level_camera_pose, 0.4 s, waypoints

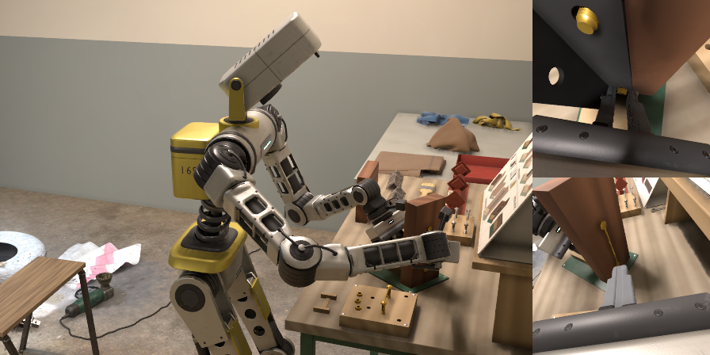R 403 704 1441, 24 47 85, 96 0 -27, 0. L 375 790 1584, 52 77 -37, -79 27 -56, 17. Base. Camera 1667, 0 33 94, 100 0 0
R601676610524547585596500473000 L594698646552577463421527444017 B500500500

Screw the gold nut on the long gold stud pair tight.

L593698646573564478434559453009
